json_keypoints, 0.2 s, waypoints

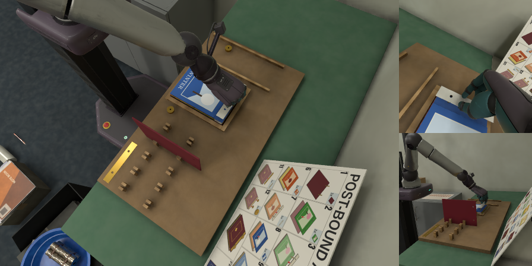R 621 48 83, 0 24 -97, 100 -3 0, 0, tips 15 38 125, 15 62 126, 7 45 65, -10 42 58, -22 41 52. Base. Camera 741 -293 702, -21 27 -94, 84 53 -4
{"arm": {"points": [620.9, 18.8, 199.0, 611.4, 47.9, 82.6, 631.4, 47.3, 82.5], "thumb": [14.8, 38.3, 124.8], "index": [15.3, 61.6, 125.7], "middle": [6.9, 44.9, 64.7], "ring": [-9.9, 42.1, 57.7], "little": [-21.5, 41.2, 52.3]}, "base": [0.0, 0.0, 0.000]}

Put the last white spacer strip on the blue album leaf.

{"arm": {"points": [621.1, 16.1, 198.5, 611.0, 45.1, 82.1, 631.0, 45.0, 82.0], "thumb": [15.8, 44.3, 122.8], "index": [16.3, 56.6, 123.7], "middle": [5.9, 43.9, 66.7], "ring": [-9.9, 42.1, 59.7], "little": [-21.5, 40.2, 54.3]}, "base": [0.0, 0.5, 0.001]}
